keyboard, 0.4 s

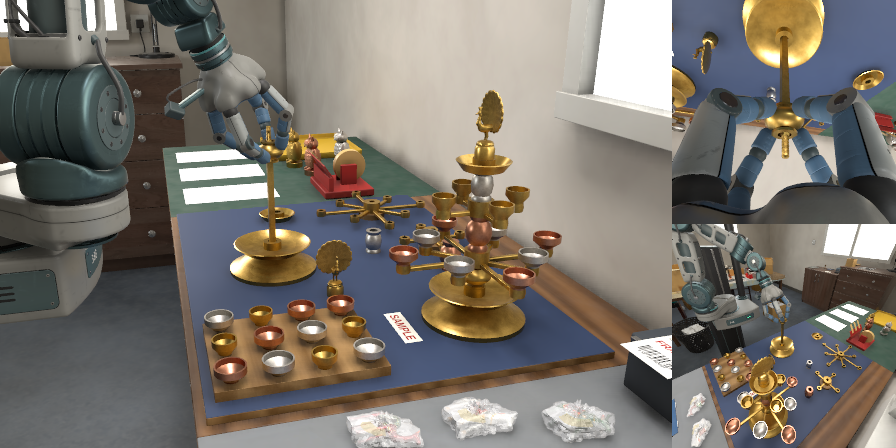R -116 228 1039, 39 87 29, 10 -35 93, 32, tips 0 -24 157, 25 0 157, 0 27 157, -26 0 156. Base. Camera 460, 0 33 94, 100 0 0

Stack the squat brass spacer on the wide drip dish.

> f66 x15 thumb 0 -1 0 middle 0 -1 -1
